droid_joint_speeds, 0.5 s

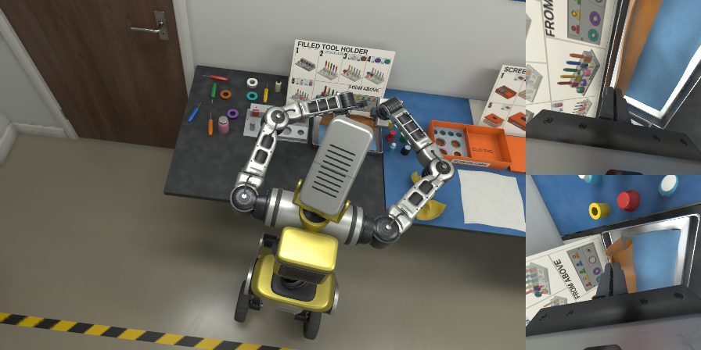R joints 96 37 -91 78 78 -71 -52, 624 -201 117, 46 5 -89, -88 -9 -46, 3. L joints 103 -3 -103 57 -98 75 -21, 605 -32 117, 46 6 -89, -88 -10 -47, 2. Torso joints 304. Base. Camera -487 112 1387, 49 6 -87, 22 -97 6

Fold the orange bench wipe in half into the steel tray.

[-0.08, 0.17, -0.03, 0.33, -0.08, 0.01, 0.18, 1.00, -0.03, 0.09, -0.05, 0.35, -0.05, -0.01, 0.28, 0.97, 0.000, 0.000, 0.000, 0.000]
